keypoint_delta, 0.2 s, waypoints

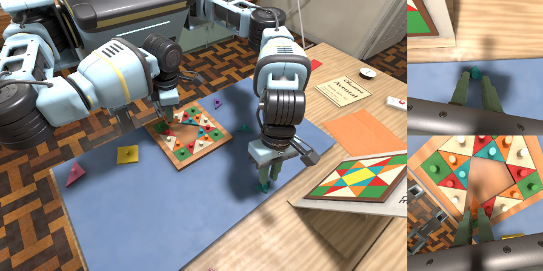R -84 488 469, 0 100 -1, 26 -1 -97, 11. L 187 495 268, 9 97 -22, -93 0 -37, 22. Base. Camera 578, 3 78 63, 100 -4 0

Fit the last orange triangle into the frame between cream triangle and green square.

R501502509501500491498500513 L500500500
